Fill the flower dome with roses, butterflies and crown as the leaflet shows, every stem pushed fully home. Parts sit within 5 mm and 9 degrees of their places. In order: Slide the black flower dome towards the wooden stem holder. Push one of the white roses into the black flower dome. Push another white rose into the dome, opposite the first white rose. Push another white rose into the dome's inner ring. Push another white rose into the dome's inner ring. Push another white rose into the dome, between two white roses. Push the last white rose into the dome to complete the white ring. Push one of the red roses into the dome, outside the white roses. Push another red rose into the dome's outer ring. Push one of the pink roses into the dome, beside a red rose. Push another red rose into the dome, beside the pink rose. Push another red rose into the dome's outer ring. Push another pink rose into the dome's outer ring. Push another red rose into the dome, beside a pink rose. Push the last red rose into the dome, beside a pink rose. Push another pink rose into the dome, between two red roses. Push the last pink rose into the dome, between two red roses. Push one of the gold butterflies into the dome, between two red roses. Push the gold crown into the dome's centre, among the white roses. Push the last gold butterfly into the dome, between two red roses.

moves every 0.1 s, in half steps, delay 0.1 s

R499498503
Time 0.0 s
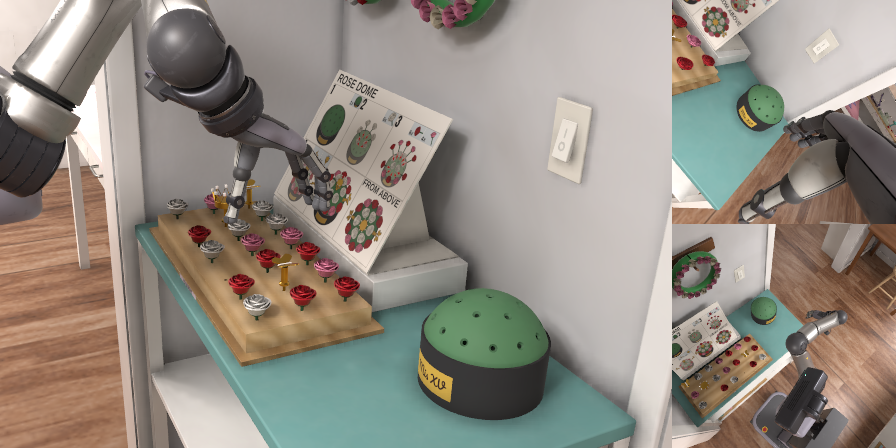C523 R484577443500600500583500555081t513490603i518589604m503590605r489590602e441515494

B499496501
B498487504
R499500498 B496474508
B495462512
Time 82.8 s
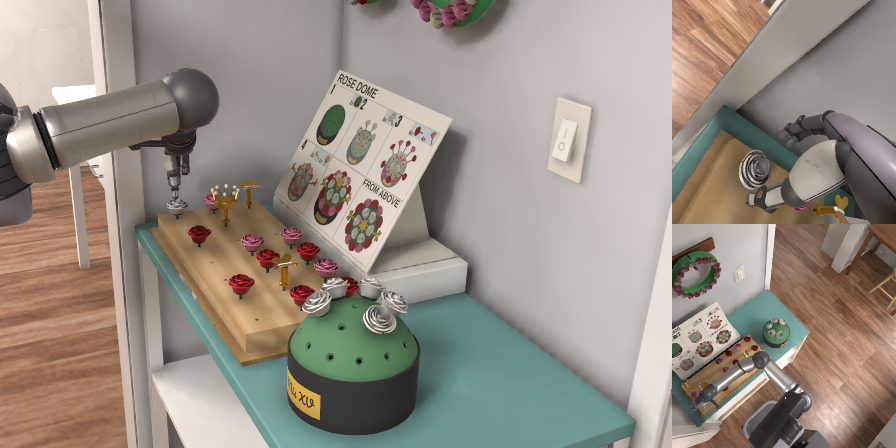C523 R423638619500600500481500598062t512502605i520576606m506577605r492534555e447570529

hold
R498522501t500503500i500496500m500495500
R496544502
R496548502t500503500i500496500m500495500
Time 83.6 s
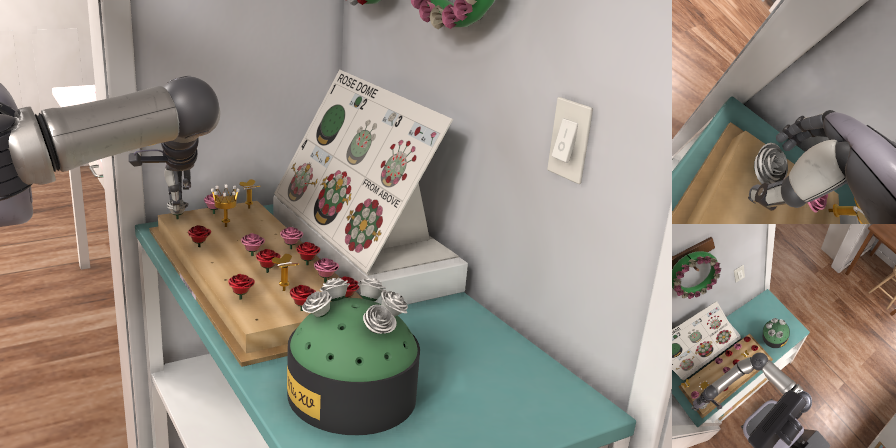C523 R423646620500600500481500598051t513506605i520570606m506569605r492534555e447573530

Rt500504500i500495500m500495500
Ri500495500m500495500
Rt500504500i500495500m500495500
Rt500504500i500494500m500499500
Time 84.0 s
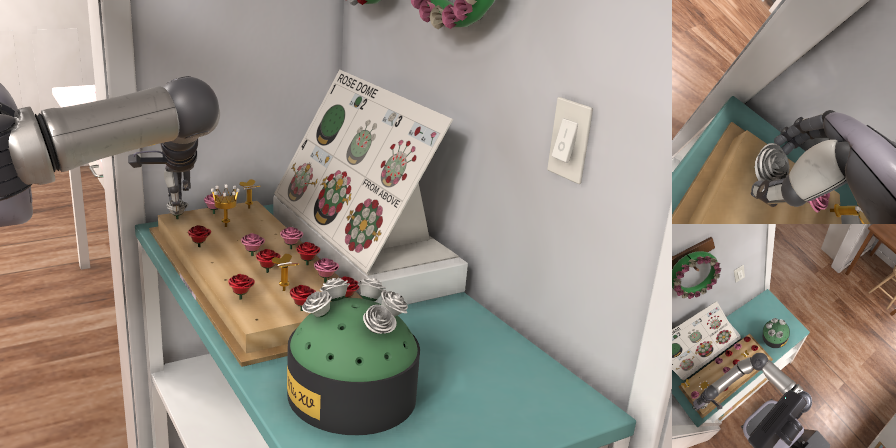C523 R423646619500600500481500598041t513510605i520565606m506563605r492534555e447573530

R498496501t500505500i500494500
R498488501t500501500i500499500m500498500
R500474500t500505499i500497499m499495499
R499450498t501509498i500495498m499494498r500500498e503480490
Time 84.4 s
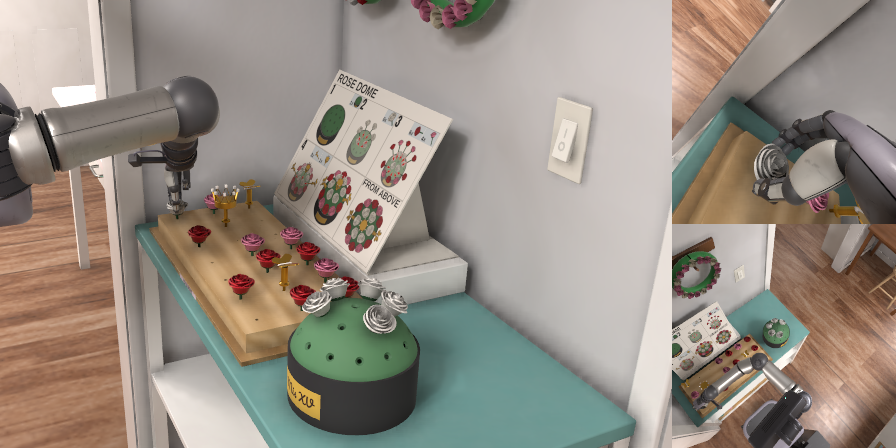C523 R423645620500600500480500598038t512511605i520561606m506562606r492534555e447573531

R499432498t501513498i500494499m500493498e503472486
R497420499m500494498r500500497e501468487
R498422501m500493498e499468487
R498444501i499494499r500500498e499478492
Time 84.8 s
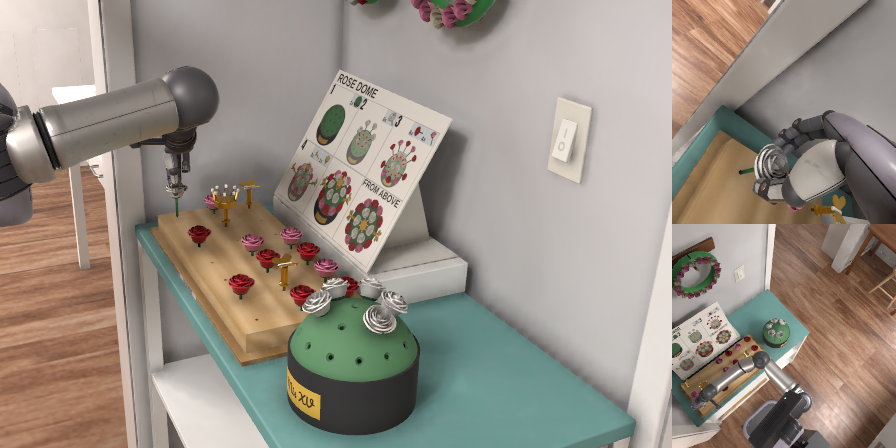C523 R423635620500600500481500598035t513512604i520560605m505561605r492534553e447568528

R497472499498500501500r500500498e499490498
Re500498500
Rt501513499r500500498
hold
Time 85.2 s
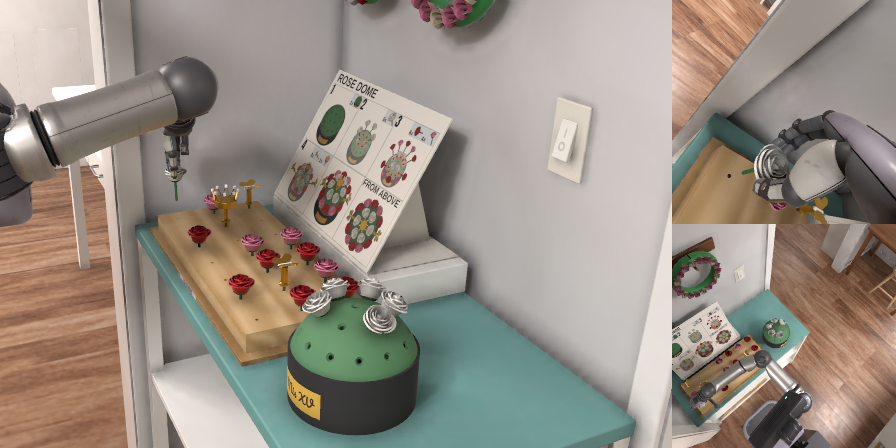C523 R423628619500600500481500598035t513512604i520559605m505560605r492534551e447565527

R499496498r500501498
R503472492502504499500
R510448477503506497500
R526434442507510495500e516452429
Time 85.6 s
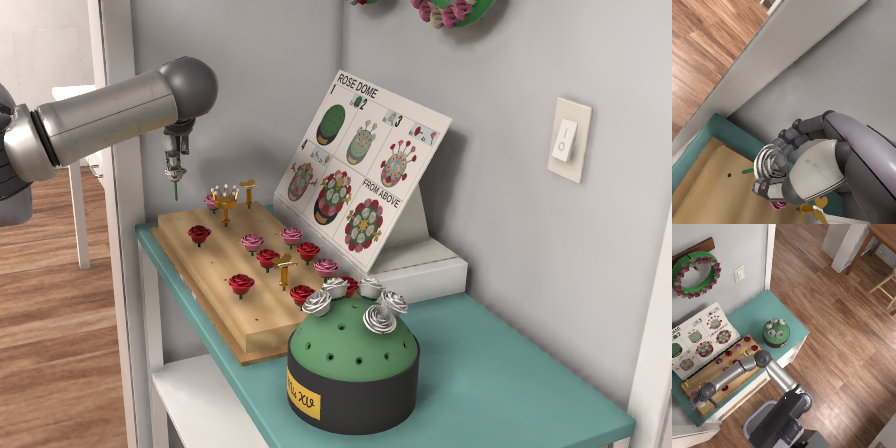C523 R423627619500600500481500598035t513512605i520559605m505560605r492534548e447565526

R542436405509512496500r500501499e527452390
R554448379511514495500e529462359
R561460363511514495500e520476343
R563470358509512496500e510494334
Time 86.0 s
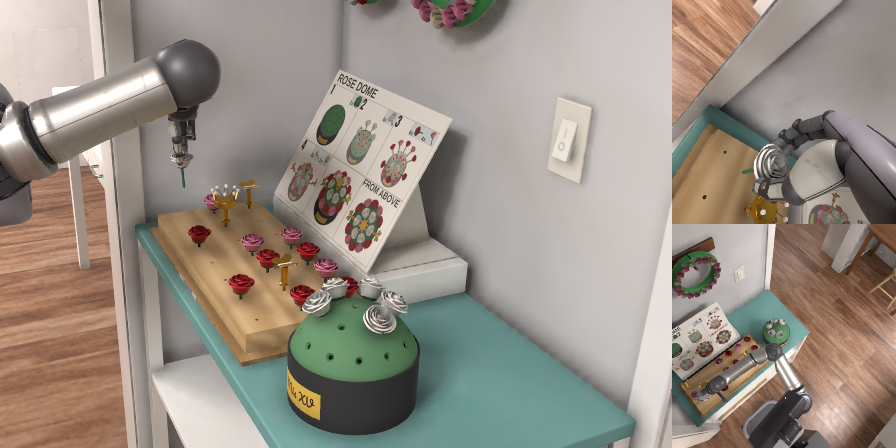C523 R430615605503600505488495599035t513512605i520559605m505560605r492535547e451556509

R563474358508512499500e498510330
R564478360508512499500e484524332
R564480360507512497500e469542333
R566484359507512497500
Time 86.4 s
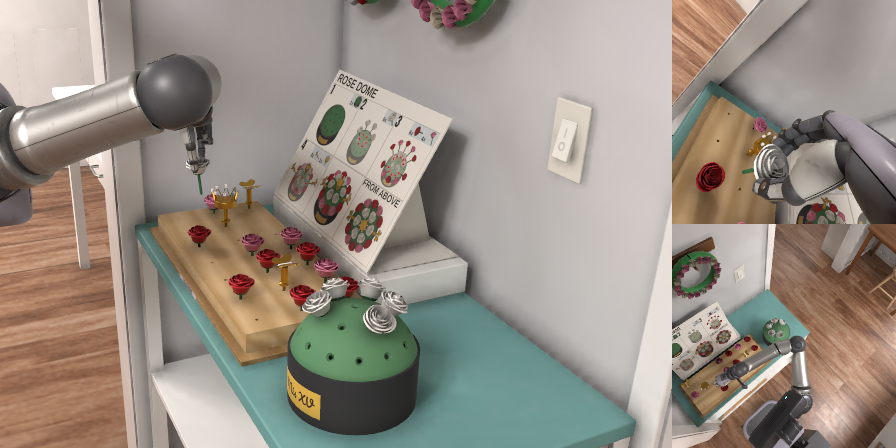C523 R442610580505599512496488599035t513512605i520559605m505560605r492536547e451557479

R565484357507510497500
R565486357506510498500
R566488359506510498500
R566490359506510500500
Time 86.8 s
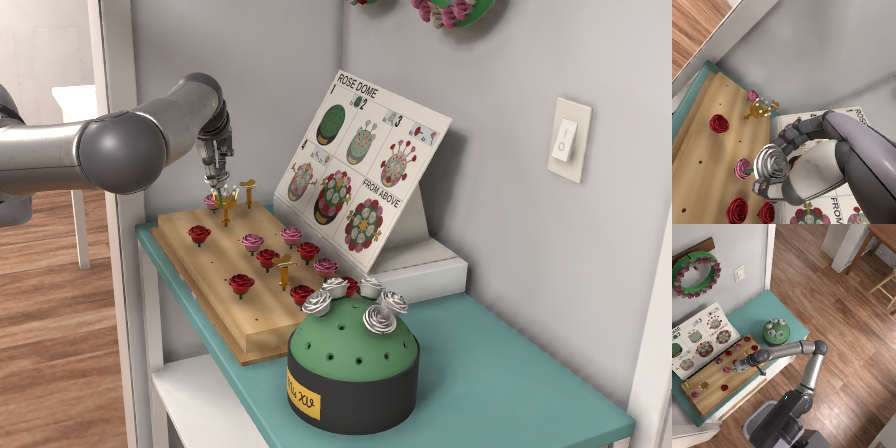C523 R454607554508598517503483598035t513512605i520559605m505560605r492536547e440568450

R568490358508510499500
R568490358508510499500
R568490358508512499500
R568492358508512499500
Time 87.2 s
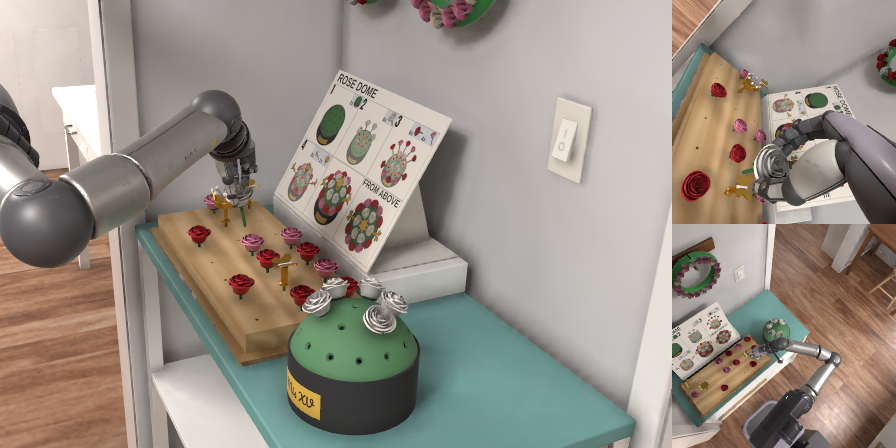C523 R466605528510597522509477597035t513512605i520559605m505560605r492536547e424581434

R570494357508512499500t500513498m500494499r500501499
R570496359508510499500e459526484
R572498359508510499500
R572500359509512501500
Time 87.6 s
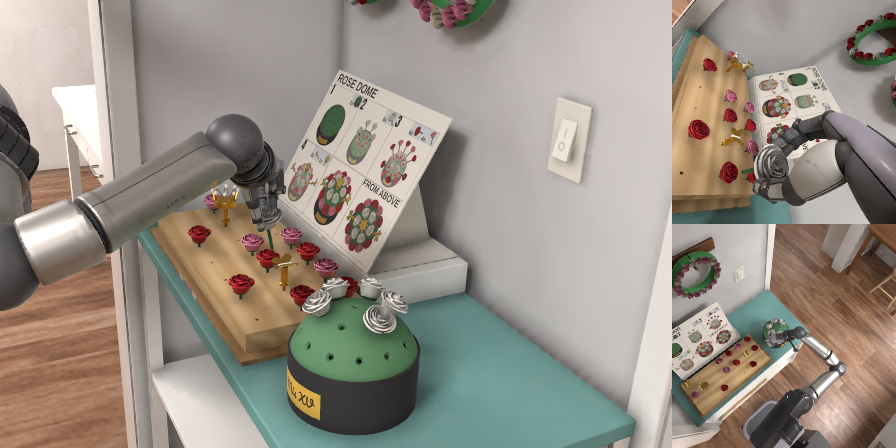C523 R477604506513596526515472595035t513512605i520559606m505560606r492536547e413590429

R573504360511514500500
R575514366511514500500
R572528380513514499500
R561546421511512500500
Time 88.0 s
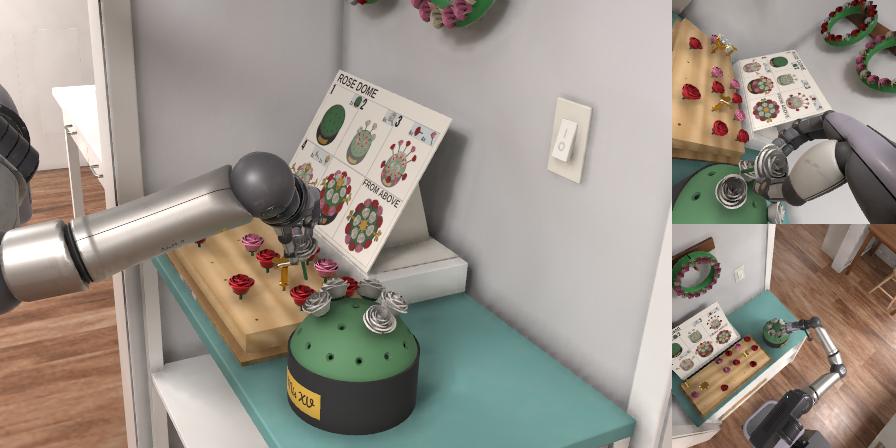C523 R490604481515594532522465591035t513512605i520559606m505561606r492537546e412591429

R544556465506510500500
R523544493502508499500
hold
hold
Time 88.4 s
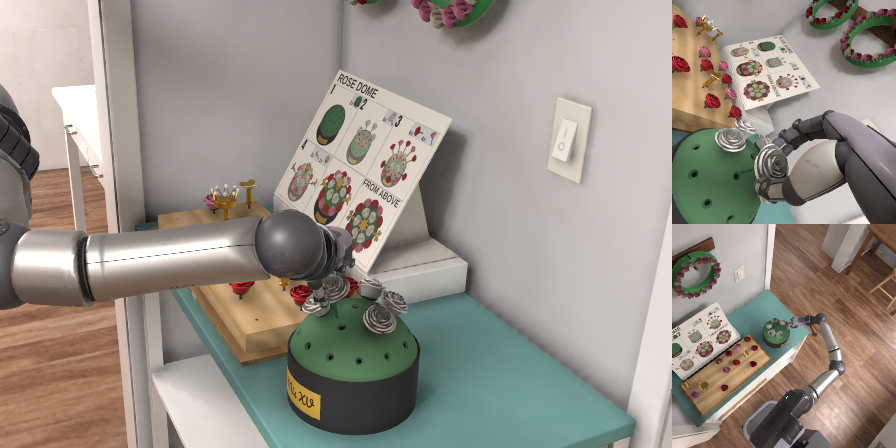C523 R500612468517591537528459587035t513512605i520559606m505561606r492537546e415589430

hold
hold
R501498502
hold
R500500504
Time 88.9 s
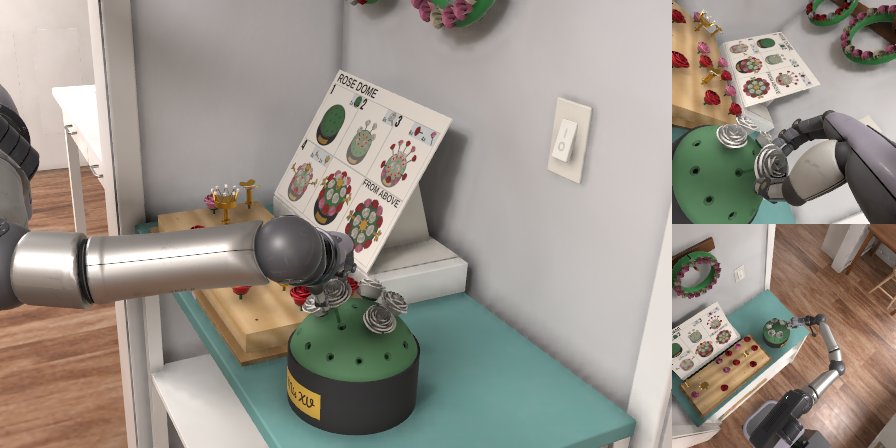C523 R501614468518591537529459587035t513512605i520559606m505561606r492537546e415589430

R500506506
R500510506
R503510507
R503510507
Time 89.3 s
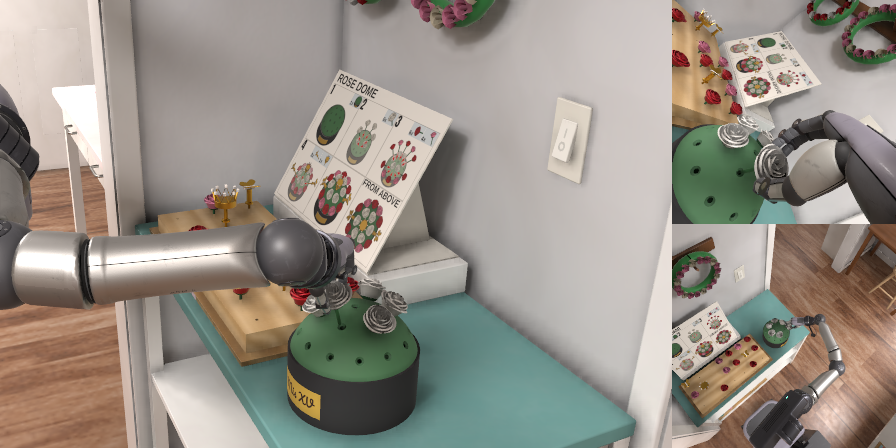C523 R501615468518591537529459587035t513512605i520559606m505561606r492537546e415589430

R501510508
R501510508
R501510508
R501510508
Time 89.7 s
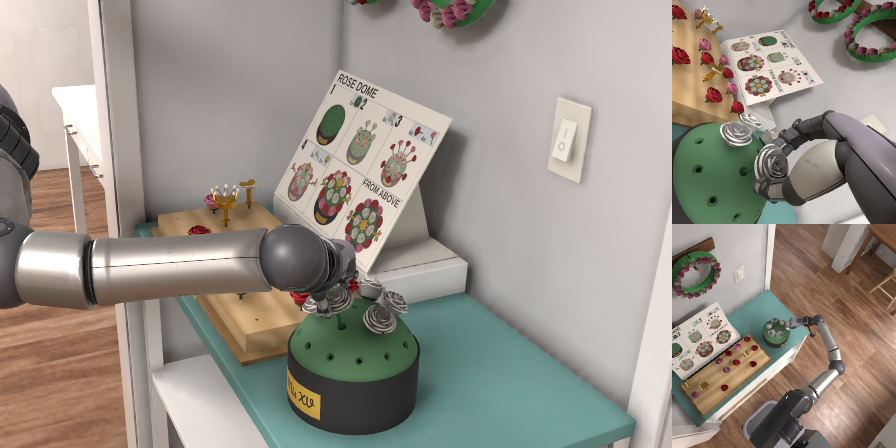C523 R502617469518591537529459587035t513512605i520559606m505561606r492537546e416589430

R500512506
R501512508
R501510508
R503510507
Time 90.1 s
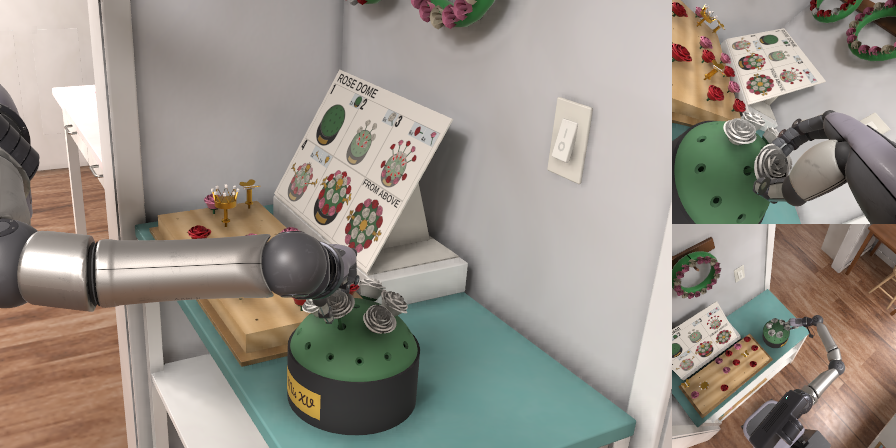C523 R502619470518591537529459587035t513512605i520559606m505561606r492537546e416589430

R503510507
R503512507
R500512506
R500512506
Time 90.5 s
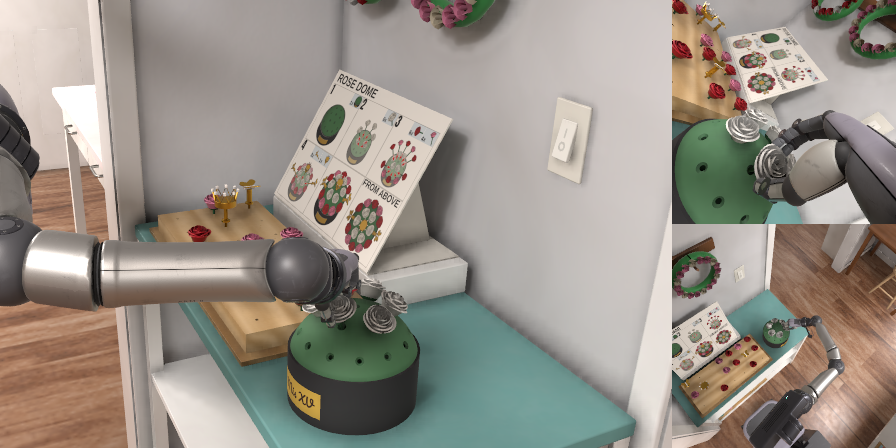C523 R503621471518591537529459587035t513512605i520559606m505561606r492537546e417588430

R500510506
R501510508
R501510508
R501512508
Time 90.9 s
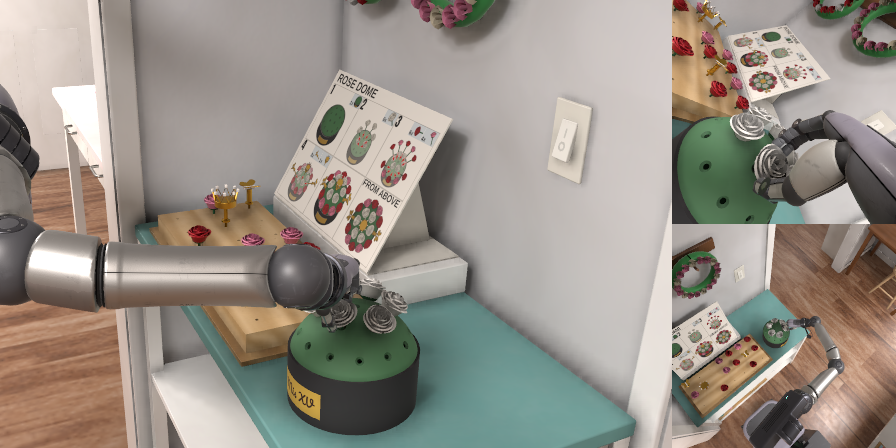C523 R503624472518591537530459586035t513512605i520559606m505561606r492537546e417588431

R503510507
R503510507
R503510507
R500510506
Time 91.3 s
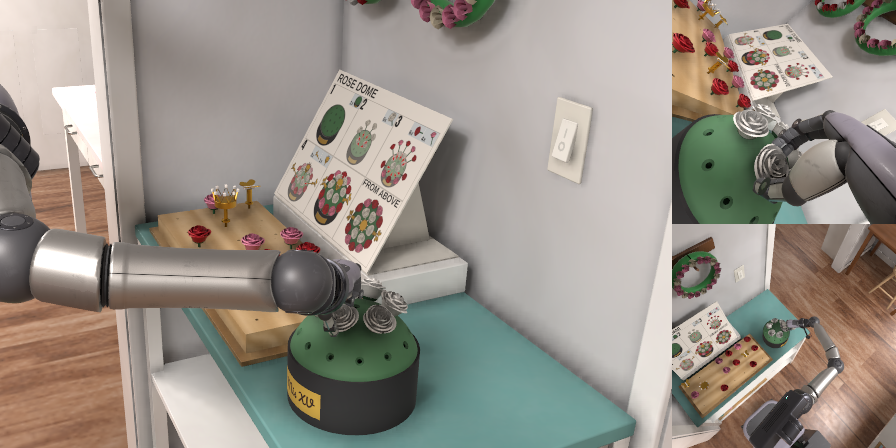C523 R504626473518591537529459587035t513512605i520559606m506561606r492537546e418588431

hold
R501498502
R501498502
hold
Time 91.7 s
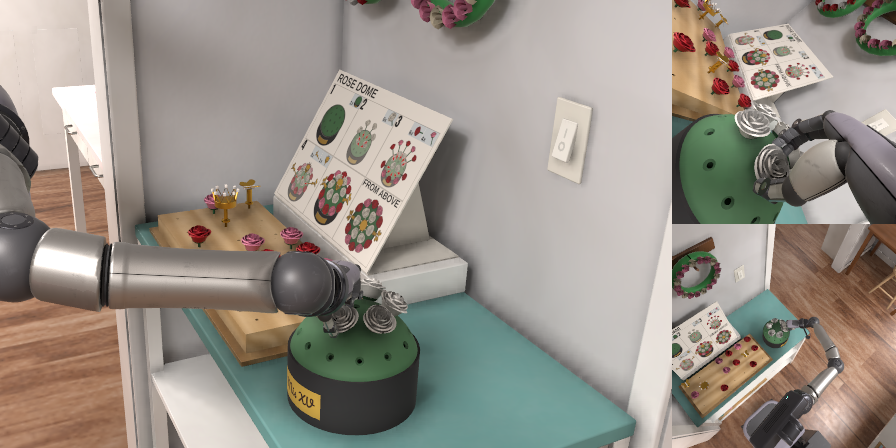C523 R504626473518591537529459587035t512512605i520559606m506560606r492537546e419588431

hold
R499500503
hold
Rt501509499i499495499m500495498
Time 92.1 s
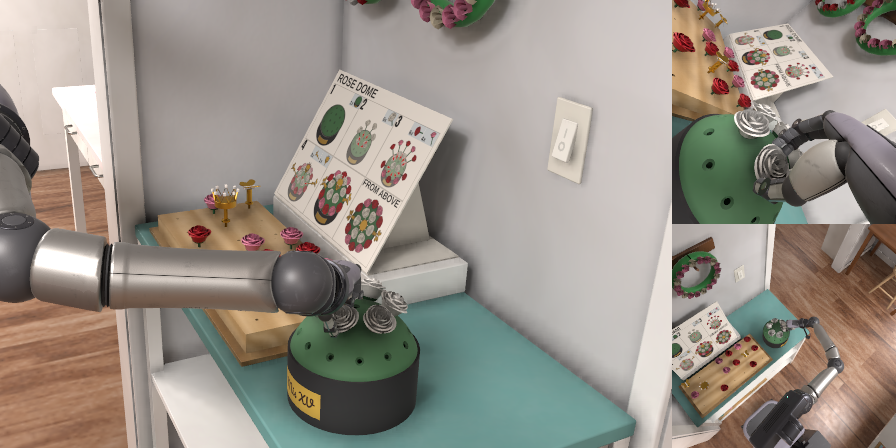C523 R504626473518591537529459587035t512512605i520559606m506560606r492537546e419588431

R499502503t500503500i500498500m500498500
Rt500499500i500501500m500501500
Rt500498500i500502500m500503500
Rt500497500i500504500m500504500
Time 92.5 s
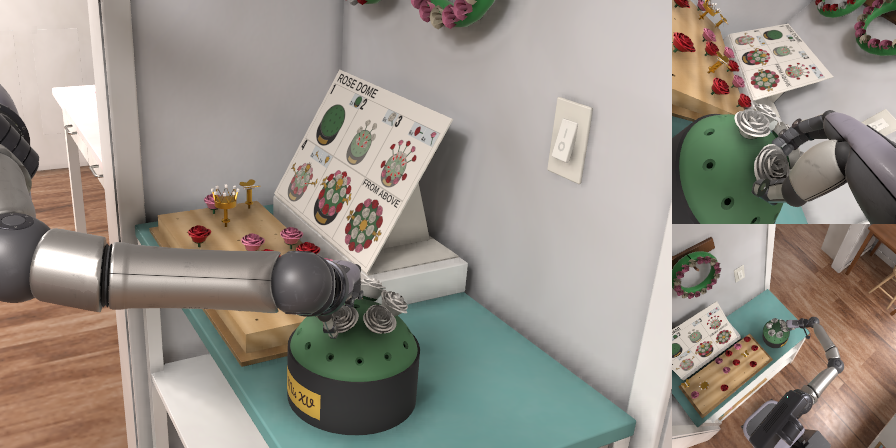C523 R504626473518591537529459587038t513510605i520560606m506561606r492537546e418588431

Rt500496500i500505500m500504500
R498494501t500490500i500514500m500513500r500499504
R493472492500498500500t500492500i500513500m500513500r500497505
R484448487t500496499m500509499r500498506
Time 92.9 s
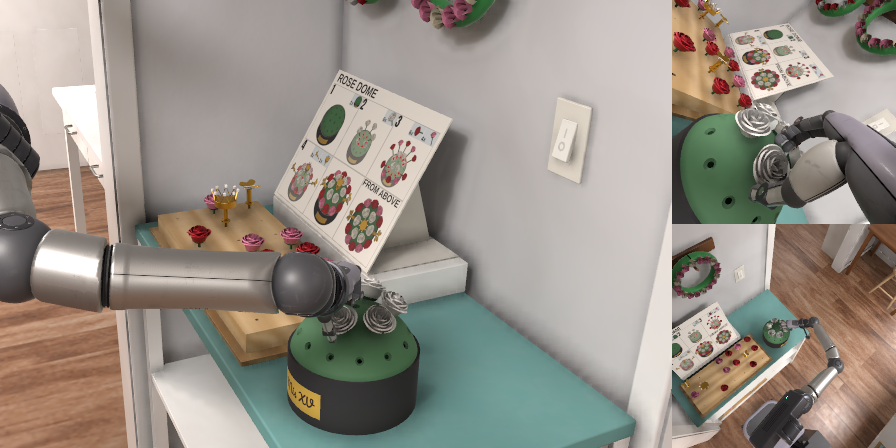C523 R504626473518591537529460587055t513503605i520571606m506571606r492536548e418588431

R463432509492494501500r500499505
R442432543483490505500t500501500r500500504
R427452586476486505500
R424478615476486505500
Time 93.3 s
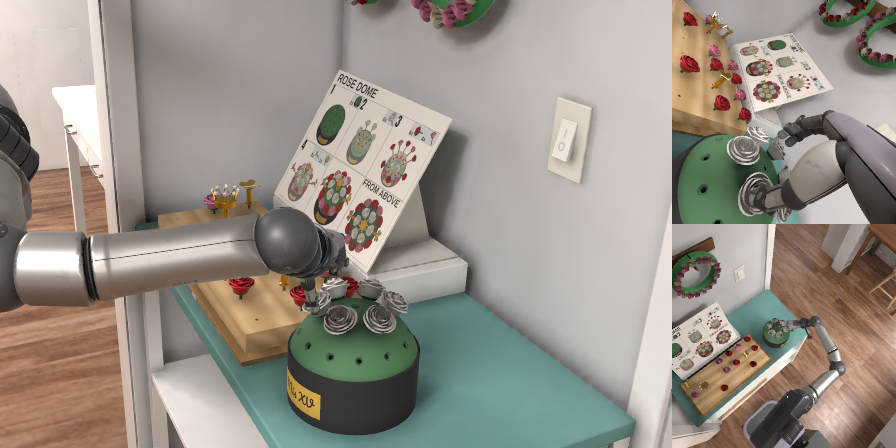C523 R496615476515594532526465590062t512502604i520576606m506577605r492534555e415590430

R424502632479486506500
R426514638481488506500
R429522639483488507500
R428526637483488507500
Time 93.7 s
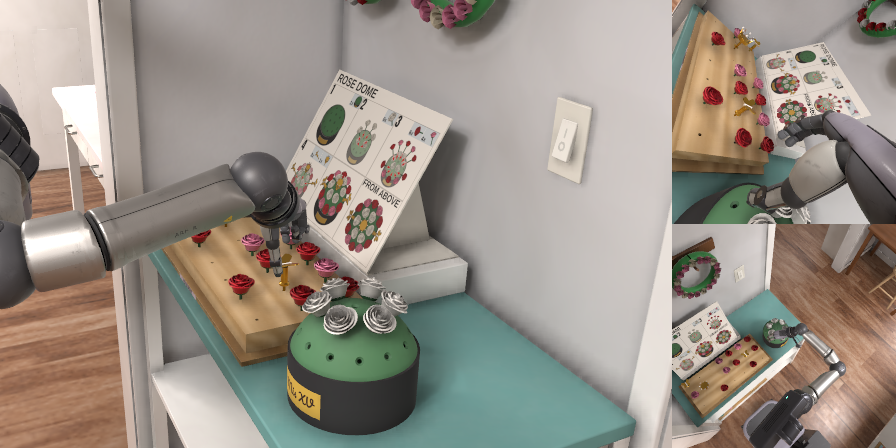C523 R483616499510598519520479596062t512502605i520576606m506577605r492534555e414589429

R430532636483486507500
R431540634481486508500
R436556625481486508500
R445572609483488507500
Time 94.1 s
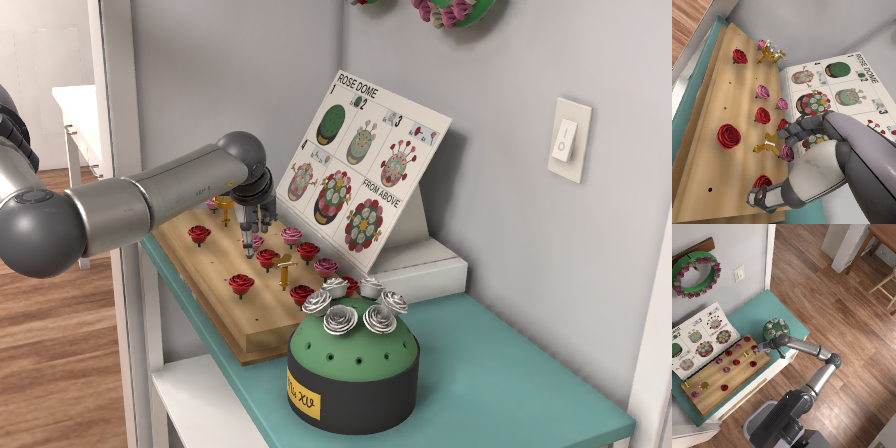C523 R470622523504600508512491599062t512502605i520576606m506577605r492534555e425582434

R463580573488490507500
R480576541493494505500
R493552514496498502500
hold
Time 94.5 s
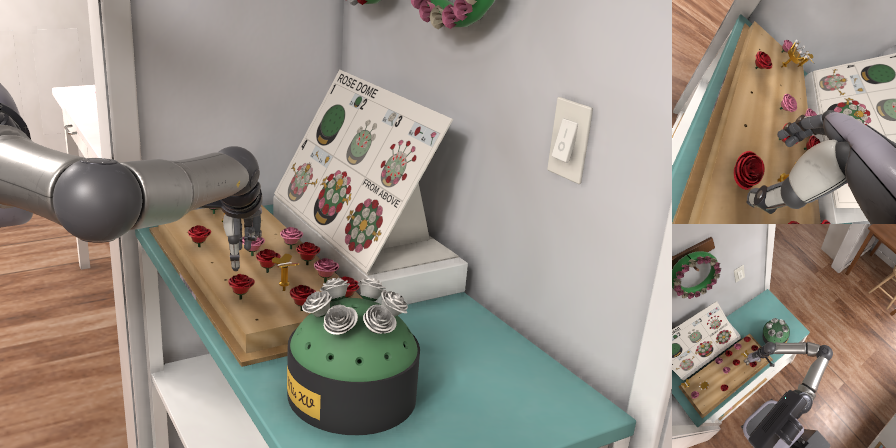C523 R464634535500600501507499600062t512502605i520576606m506577605r492534555e437577444

R498506501
hold
hold
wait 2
R500522500t500505500i500497500m500495500
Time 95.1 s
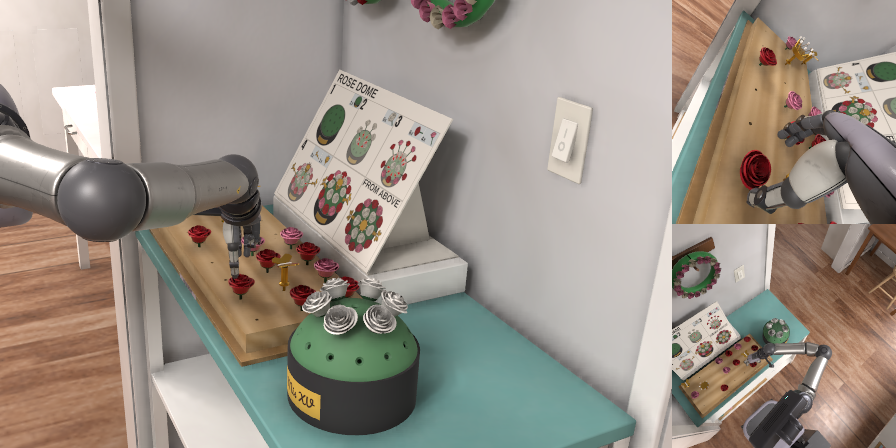C523 R464638536500600500507500600062t512502605i520576606m506577605r492534555e438577445

R500544500
R501548502i500497500m500495500
R499536503t500504500i500497500m500495500
Rt500504500i500496500m500495500
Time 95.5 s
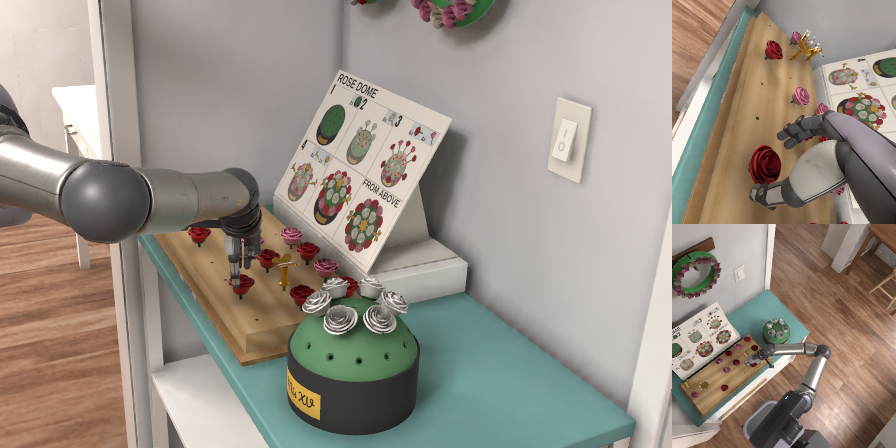C523 R464644535500600500507500600054t513507605i520573606m506572605r492534555e439578446

R498506501t500504500m500495500
Rt500504500i500496500m500495500
Rt500504500i500496500m500495500
Rt500504500i500496500m500495500
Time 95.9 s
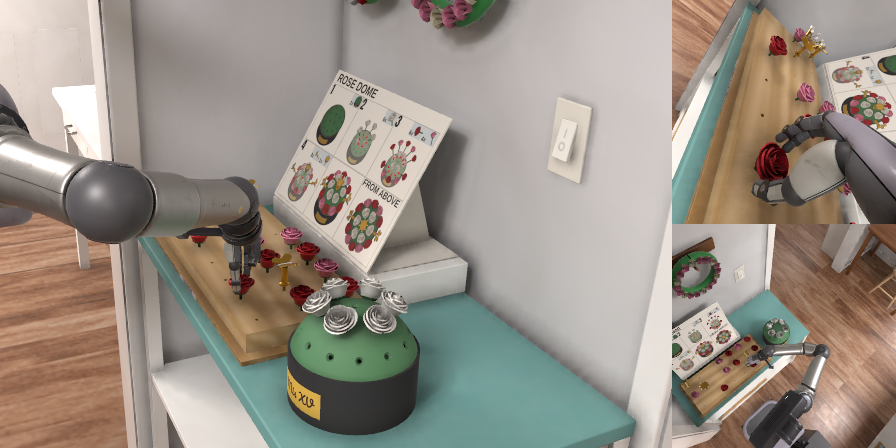C523 R464646535500600500507500600044t513511605i520569606m506566605r492534555e439578447

Rt500504500i500495500m500495500
Rt500499500i500495500m500501500
Ri500494500m500501500
R498488501i500494500
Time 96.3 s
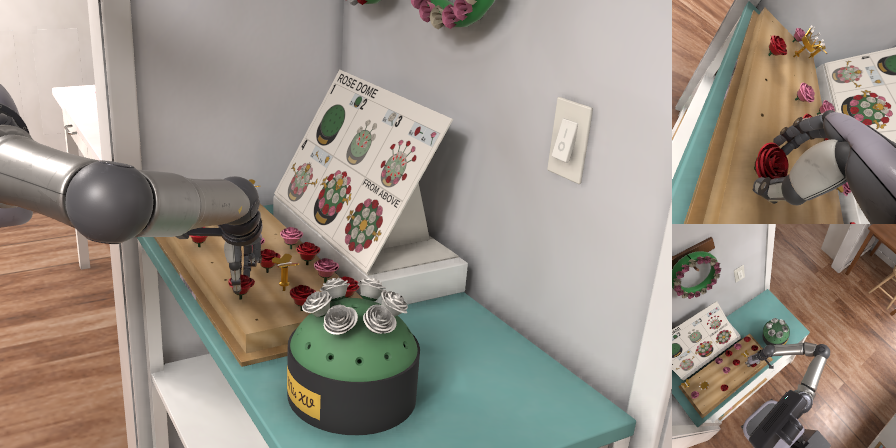C523 R464646535500600500507500600038t513512605i520564606m506563605r492534555e439578447

R498474501t500502500i500498500m500499500
R499450503t500508499i499498499m500497499r500500499
R499432503r500500497
R498420501t501507499i499496499m500497499
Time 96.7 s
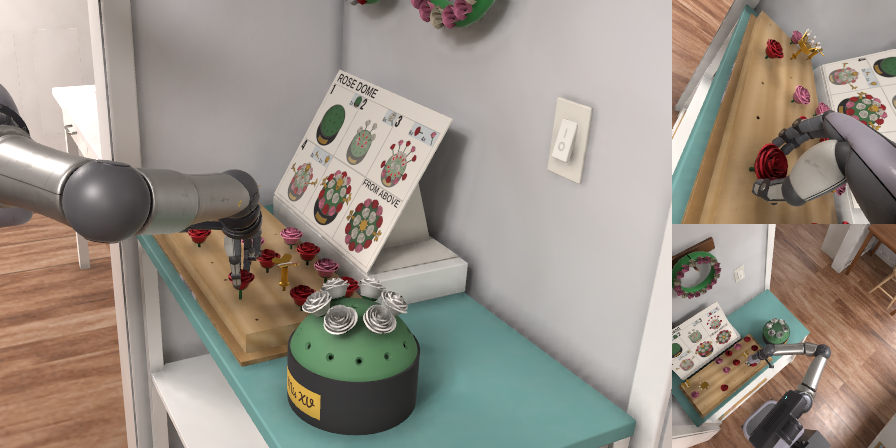C523 R464642535500600500507500600038t512512605i520561606m506563605r492534555e438577446

R498420501t501507499i500495499m500496499
R498446501t501508499r500500498
R499474503t501509499r500500498
Ri499495499r500500498
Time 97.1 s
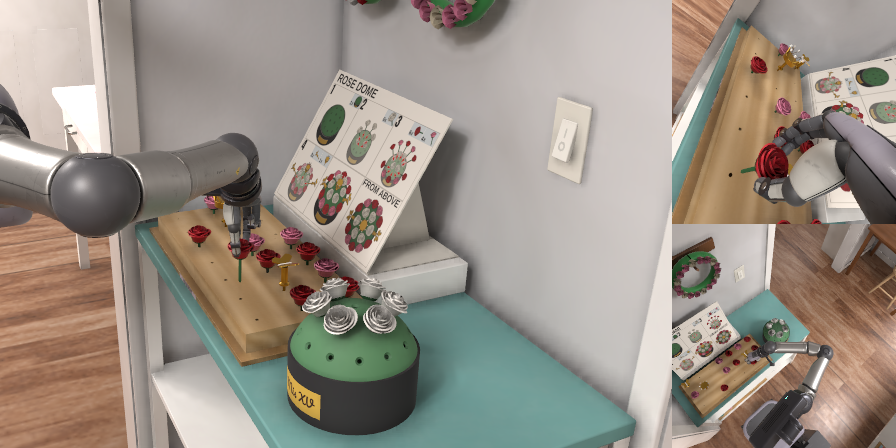C523 R464629535500600501507499600036t513513604i520561605m506562605r492534552e436575444

R499498503498500501500r500500498
Rr500500498
hold
hold
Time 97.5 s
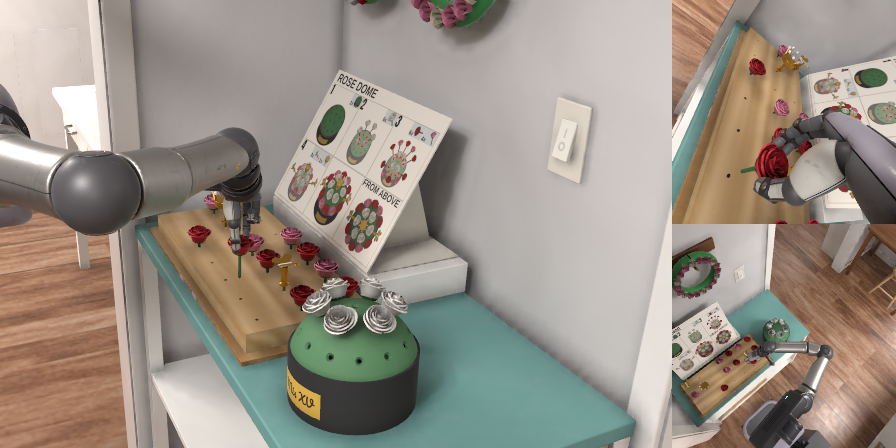C523 R464628535500600500507500600036t513513604i520561605m506562605r492534549e437574445

Rr500501499
hold
R499500503
hold
Rr500501499
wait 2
R497472497503498497500
R497448486505494491500
R498434453513486480500
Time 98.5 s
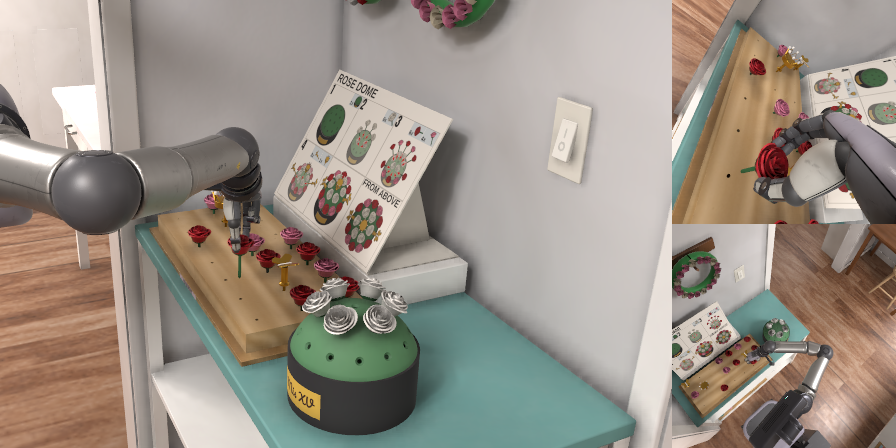C523 R464627535500600500507500600036t513513604i520561605m506562605r492536547e436574444

R499438416518480469500
R501456381519476462500
R501476364520476458500t501511499i499494499m499495499e363600433
R502492357518476458500t501512498e357594450
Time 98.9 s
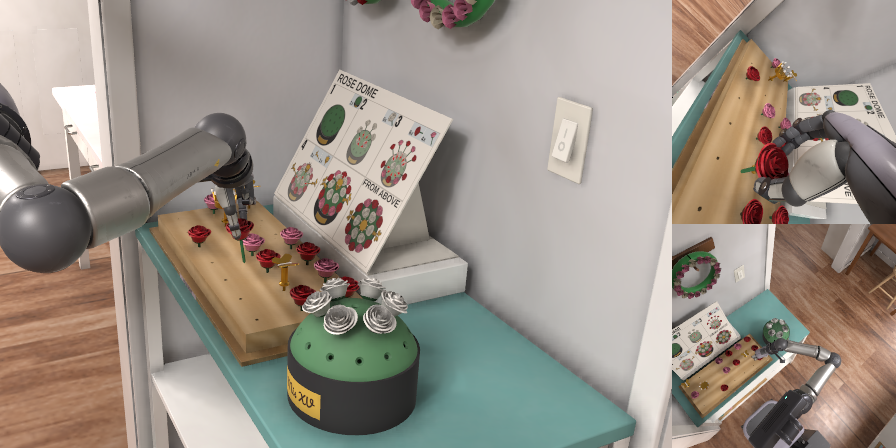C523 R465616523516598511495490599036t513513604i520561605m506562605r492536547e422583433

R504502356516478459500e367590474
R506508355513480458500i500493499m500495499e383580493
R509512356511480459500e401574506
R513518357511480457500
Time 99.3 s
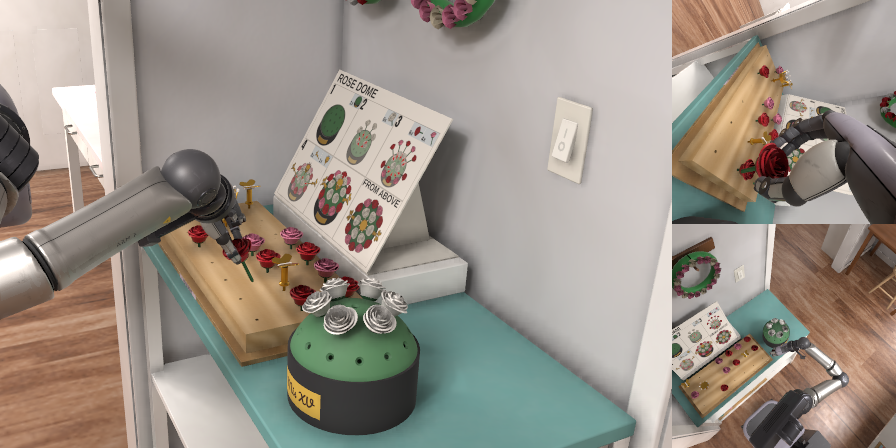C523 R466615497539589525478483596035t513514604i520561605m505562605r492536547e398600427

R518524359510480455500
R531536373510480451500
R542546397509480449500
R550552443505486459500
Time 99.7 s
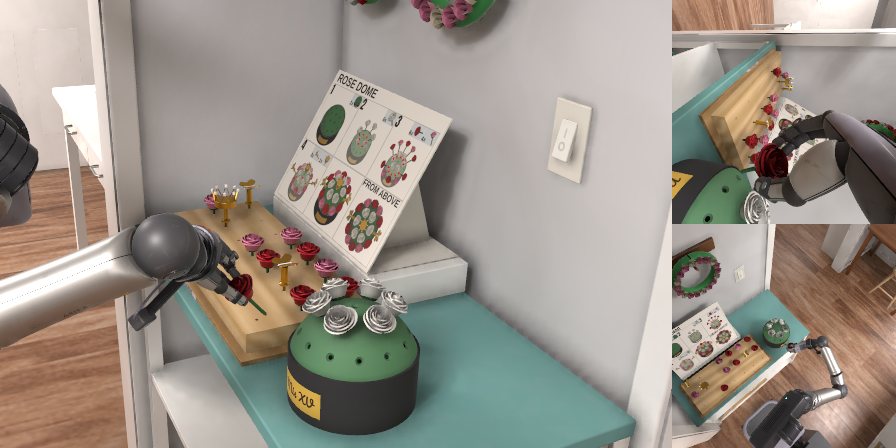C523 R470619472558572537461484591035t513514604i521561605m505562605r492536547e386611430

R550548486503492475500e528520510
R535530507
R516514508498500496500
Rt501508499i499495499m500496499
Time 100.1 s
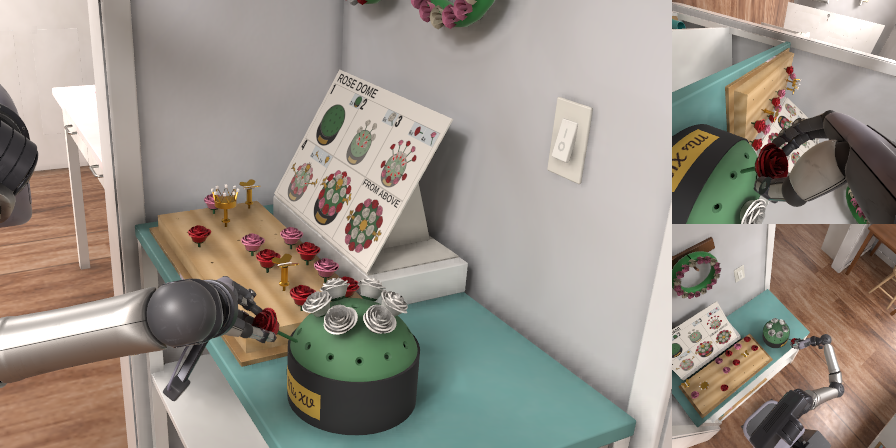C523 R479627465568559544453490587035t513514604i521561605m505562605r492536547e390615432

hold
hold
hold
R504502505
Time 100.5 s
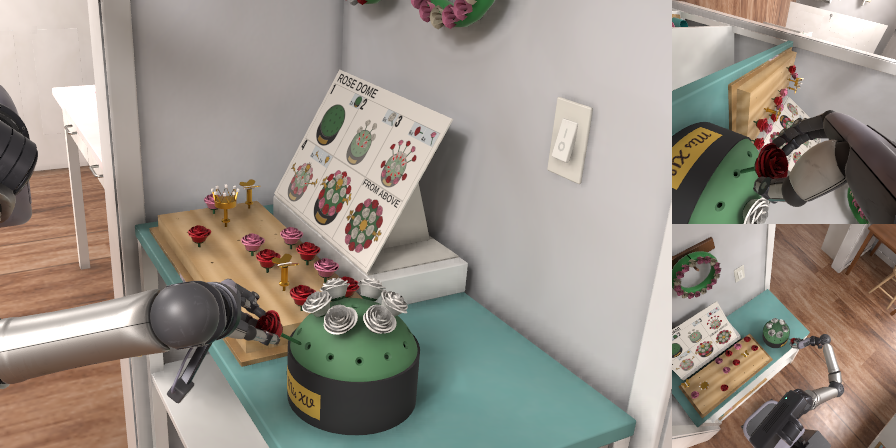C523 R479627466568559543453490588036t513513604i520561605m505562605r492536547e390615432

R507504506499500498500
R509506507
R509506507
R510506509
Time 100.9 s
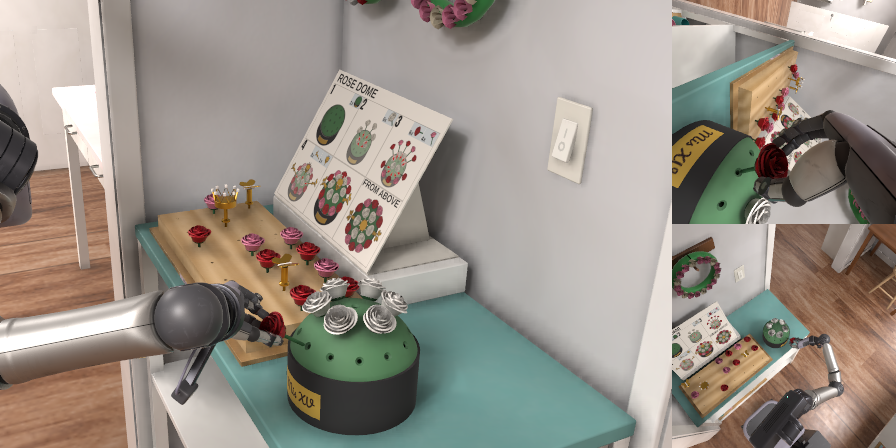C523 R480628466569559543453491588036t513513604i520561605m505562605r492536547e391615432

R510506509
R508508510
R507508508
R507506508
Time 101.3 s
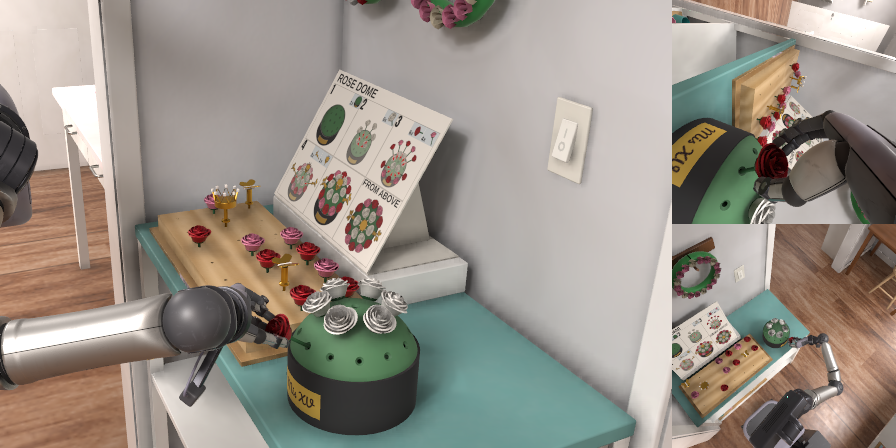C523 R482630467569559543453491588036t513513604i520561605m505562605r492536547e392615432

R509506507
R510506509
R510508509
R507506508
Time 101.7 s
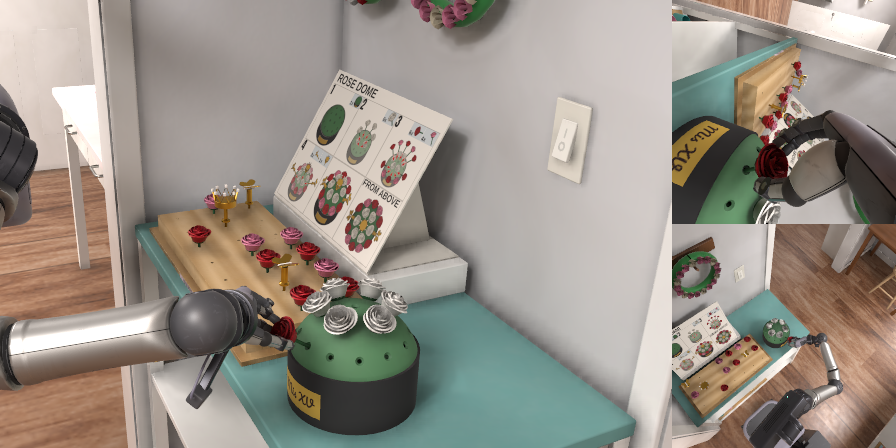C523 R484631468569559543453491588036t513513604i520561605m505562605r492536547e394615432

R507506508
R507506508
R510508509
R510508509
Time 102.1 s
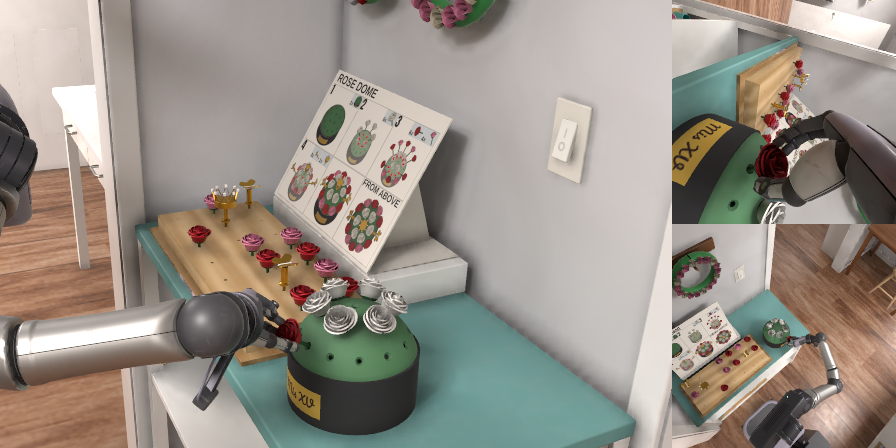C523 R485632469569558543453491588036t513513604i520561605m505562605r492536547e395614432

R509508507
R507506508
R507506508
R508506510
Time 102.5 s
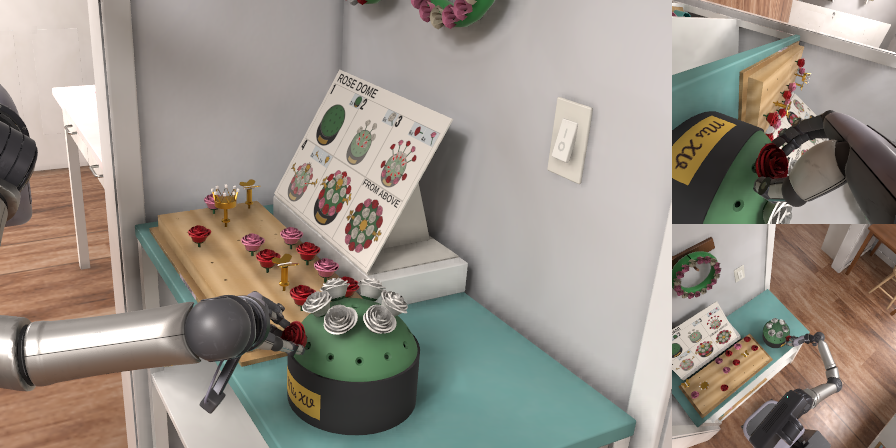C523 R487634471569559543453491588036t513513604i520561605m505562605r492536547e397614432

R510506509
R510506509
R507506508t499509499
R507506506
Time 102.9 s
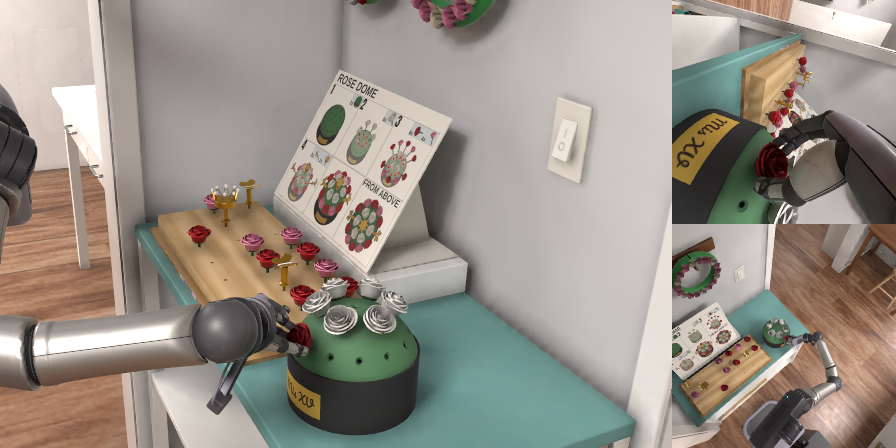C523 R489635472569559543453491588036t513513604i520561605m505562605r492536547e398614432

hold
Rt500511499
Rt501512499i499494499m500495499
hold
R502500504t501512498
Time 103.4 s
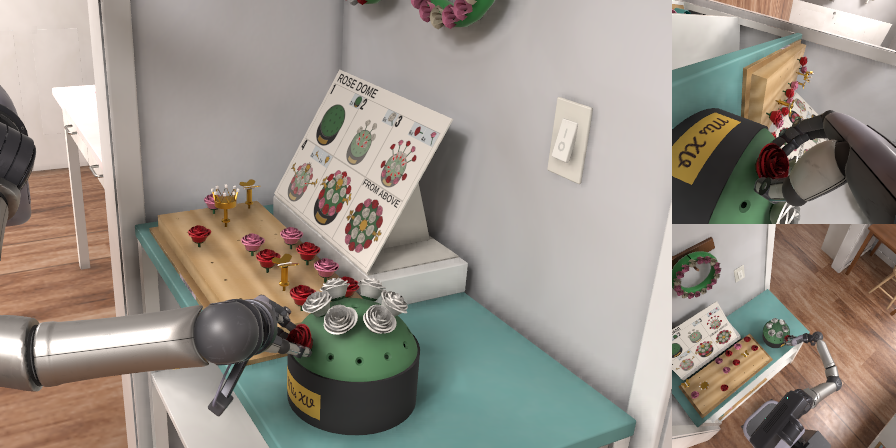C523 R489636472569558543453491588035t512513604i520560605m505562605r492536547e399614432

hold
hold
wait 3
R504500505t500507499i499496499m500497499
Rt500501500i500499500m500499500
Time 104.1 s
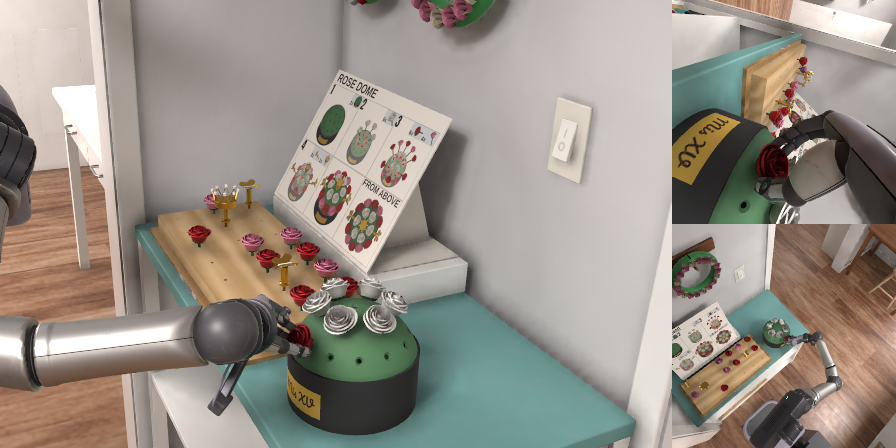C523 R489636472569558543453491588035t512513604i520560605m505562605r492536547e399614432

Rt500499500i500501500m500501500
R504502505t500498500i500503500m500503500
Rt500497500i500504500m500504500
R499498503t500493500i500510500m500508500r500499502
